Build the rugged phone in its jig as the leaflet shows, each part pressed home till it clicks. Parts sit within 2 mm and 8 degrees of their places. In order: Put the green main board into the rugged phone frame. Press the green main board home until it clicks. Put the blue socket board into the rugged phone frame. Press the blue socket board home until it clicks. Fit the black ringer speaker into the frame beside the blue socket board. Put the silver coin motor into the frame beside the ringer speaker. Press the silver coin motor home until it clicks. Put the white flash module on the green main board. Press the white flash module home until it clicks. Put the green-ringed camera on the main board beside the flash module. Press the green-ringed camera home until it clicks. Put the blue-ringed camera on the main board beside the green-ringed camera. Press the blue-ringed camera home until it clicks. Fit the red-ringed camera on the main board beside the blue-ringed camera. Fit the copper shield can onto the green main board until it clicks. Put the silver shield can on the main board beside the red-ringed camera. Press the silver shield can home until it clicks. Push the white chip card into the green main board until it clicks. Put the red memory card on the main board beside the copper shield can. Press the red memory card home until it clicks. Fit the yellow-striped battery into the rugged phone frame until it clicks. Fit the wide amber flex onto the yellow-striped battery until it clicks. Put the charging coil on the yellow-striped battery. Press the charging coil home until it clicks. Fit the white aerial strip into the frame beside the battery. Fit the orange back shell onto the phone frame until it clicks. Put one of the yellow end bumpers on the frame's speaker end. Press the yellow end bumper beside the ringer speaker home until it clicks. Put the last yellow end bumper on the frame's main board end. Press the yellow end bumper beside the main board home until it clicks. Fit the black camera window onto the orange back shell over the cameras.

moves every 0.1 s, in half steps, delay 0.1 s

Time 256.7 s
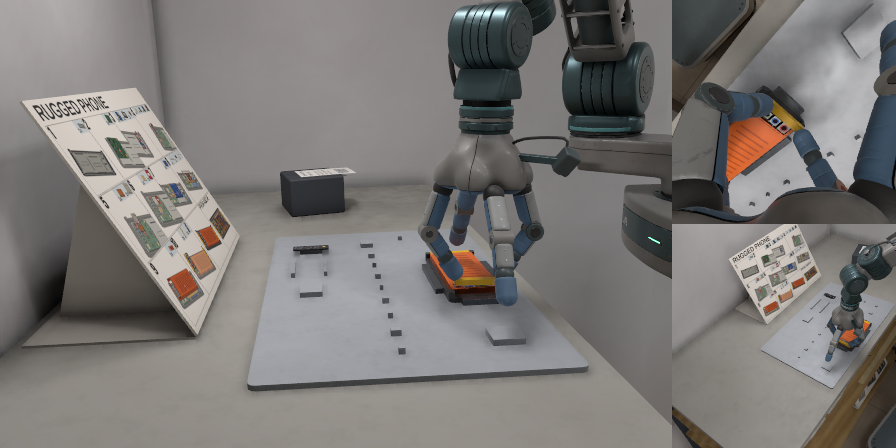C514 R543562423495600500400495496036t500472656i611500648m500527657r389500648e586458470

R501508501
hold
R501502501501500493500
R497504500501500487500
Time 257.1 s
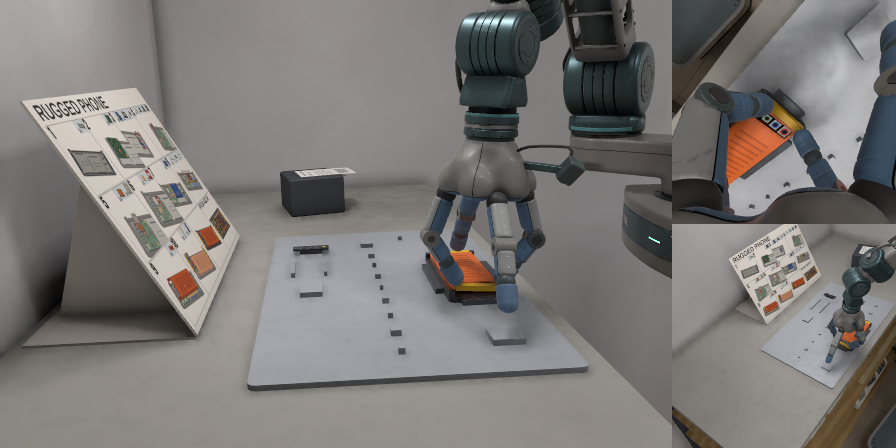C514 R543563423493600500400493496036t500472656i611500648m500527657r389500648e586458469

R496504499501500490500
R499502499
hold
hold
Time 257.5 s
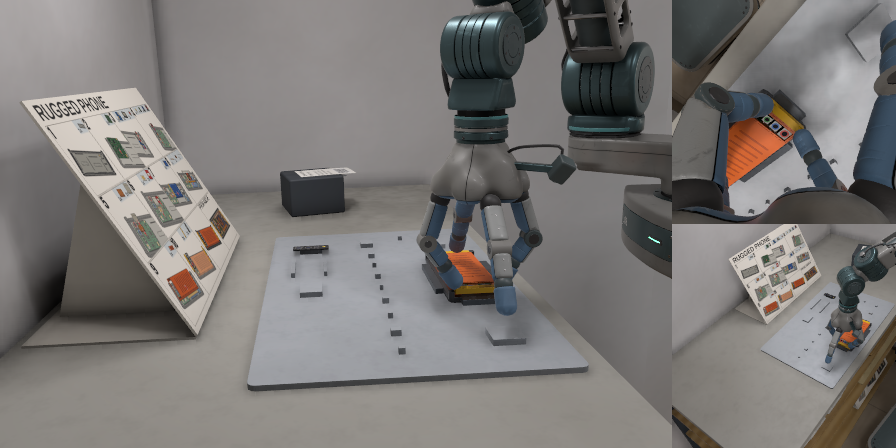C514 R543564423500600500400500496036t500472656i611500648m500527657r389500648e583459468

hold
Rt500501500i501500499r499500499
Rt500499501i506500496m500501500r494500496
Rt500496501i509500494m500504501r489500492
Ri509500494m500505501r489500491
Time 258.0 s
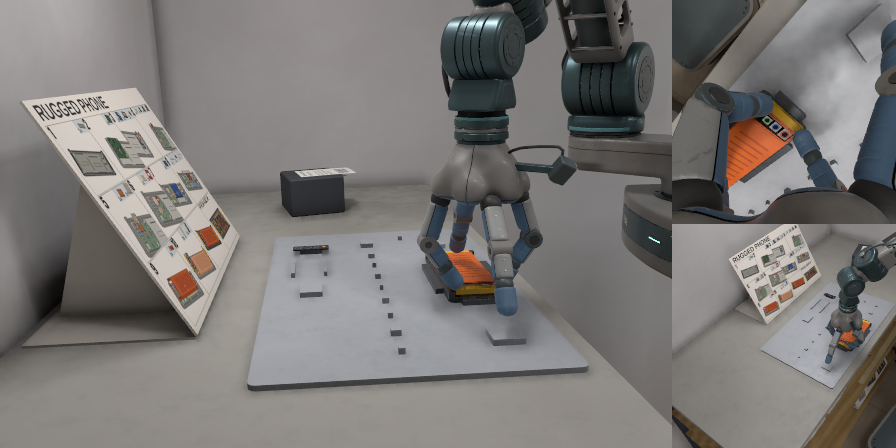C514 R543564423500600500400500496036t500472657i612500647m500527657r387500647e583459468

Ri508500493
hold
R500498500t500499500
R499492501
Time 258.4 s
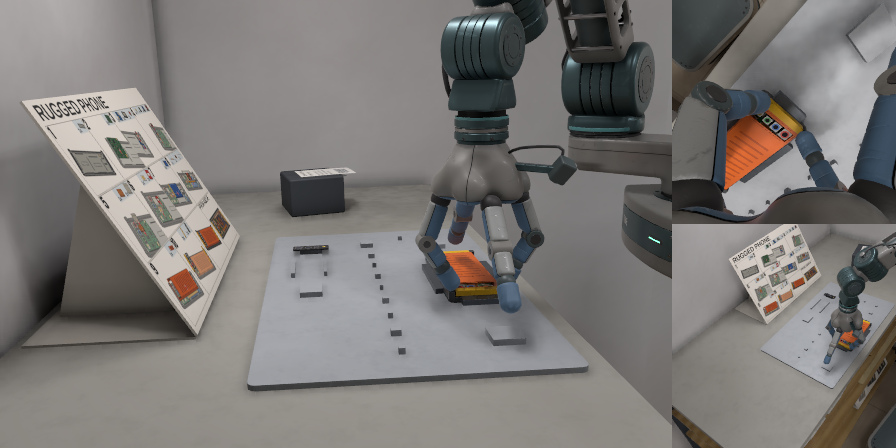C514 R543564423500600500400500496044t500469657i623500639m500532657r377500639e583459468

R494488500
R483490498500500503500
R473494497499500504500e496510499
R469498499499500507500
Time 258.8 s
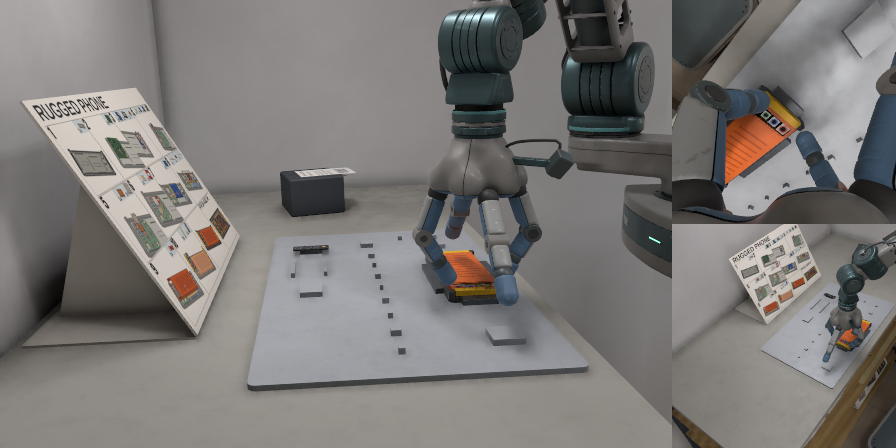C514 R541562423499600500400499496045t500468657i624500638m500532657r376500638e583459469

R475500502
R483504498
R489506498500500503500
R497506500
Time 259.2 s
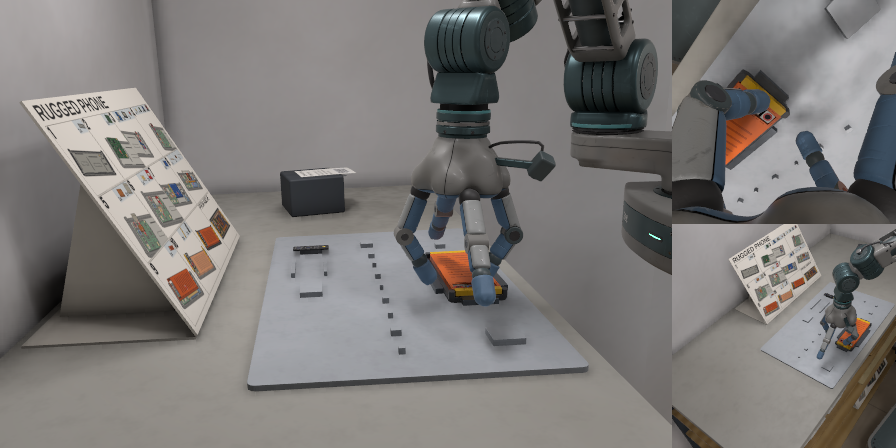C514 R536562423496600500400496496045t500468657i624500638m500532657r376500638e581461468

R500508500
R500508500
R500508500
R500510500
